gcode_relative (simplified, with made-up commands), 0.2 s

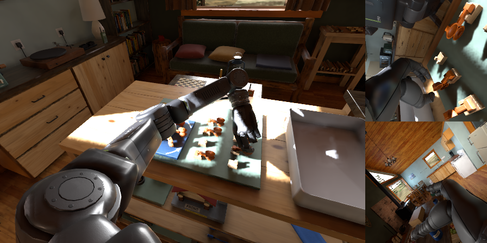R 364 -354 600, 100 3 -9, 5 -97 23, 96, tips 15 -12 123, 21 106 124, 4 106 125, -13 107 122, -28 104 102. L 513 238 74, 25 -46 -85, 88 47 0, 32, tips 15 -23 124, 24 -70 125, 6 -70 125, -10 -40 66, -22 -40 59. Base. Head 49 38. Camera 76 65 533, 49 59 -64, 75 -66 -4

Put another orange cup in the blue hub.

T2 G91 G1 X-0.7 Y0.1 Z-0.3 A0.0 B0.0 C0.0 S31.9
